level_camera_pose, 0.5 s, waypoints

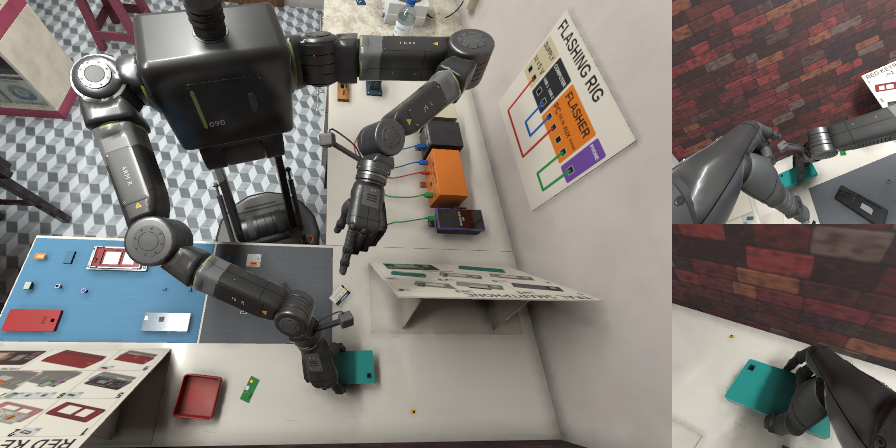R 88 794 -7, 50 87 1, 3 -1 -100, 45, tips 15 5 124, 15 86 126, 6 44 63, -10 42 57, -21 40 51. L 60 559 211, -29 85 -44, -5 45 89, 72, tips 15 12 123, 16 -105 124, 6 -43 75, -10 -40 66, -21 -39 60. Base. Camera 825, 8 90 42, 100 -9 0
R522699248550587501503499400045t500500500i500500500m500500500r500500500l500500500 L515640303471585456495545589072t500500500i500500500m500500500r500500500l500500500 B500500500

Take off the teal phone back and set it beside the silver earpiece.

R521696248550587501503499400031t501522499i502480498m500500499r500501499l500501500
